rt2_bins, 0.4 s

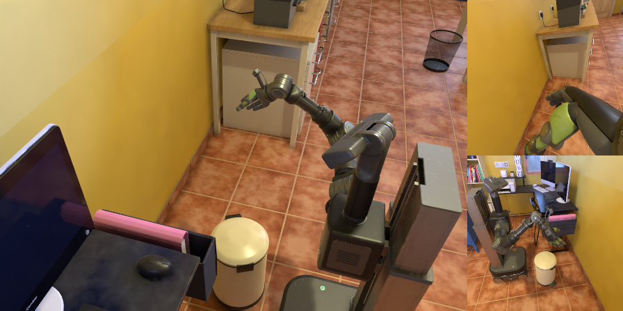R 501 -435 871, 73 28 -62, 7 -94 -35, 83, tips 16 -2 113, 25 100 110, 7 102 114, -11 102 110, -29 98 91. Camera 165 801 1730, 22 -72 -66, -96 -29 0

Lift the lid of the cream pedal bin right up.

0 154 117 86 152 162 168 0 128 128 128 128 128 128 128 128 128 128 128 128 128 128 128
